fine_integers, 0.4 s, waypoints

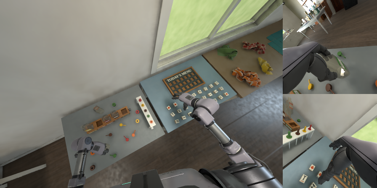R 350 -330 1091, 0 0 -100, 91 42 0, 96, tips 15 -12 123, 26 105 124, 5 106 125, -16 106 122, -40 102 103. L 146 328 891, 0 0 -100, 59 80 0, 48, tips 15 -15 124, 23 -78 125, 5 -78 126, -11 -40 61, -27 -38 55. Base. Camera 215 -11 1789, 35 -7 -93, -20 -98 0
35013,-32955,109146,-16889,-26485,3,9600,1502,-1208,12305,2592,10545,12443,500,10635,12532,-1610,10621,12173,-3973,10203,10318,14604,32831,89127,-9804,-29803,-49,4832,1467,-1455,12446,2328,-7785,12531,500,-7789,12550,-1144,-4030,6074,-2720,-3797,5538,0,0,0

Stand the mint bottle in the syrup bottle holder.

35027,-33001,109162,-16893,-26488,9,9600,1499,-1201,12307,2591,10539,12445,500,10631,12533,-1610,10615,12175,-3972,10200,10320,17758,22965,92521,-6371,-30437,300,3344,1704,-4138,11923,2234,-6448,12329,500,-6448,12222,-1146,-4131,5684,-2721,-3897,5268,-16,15,0
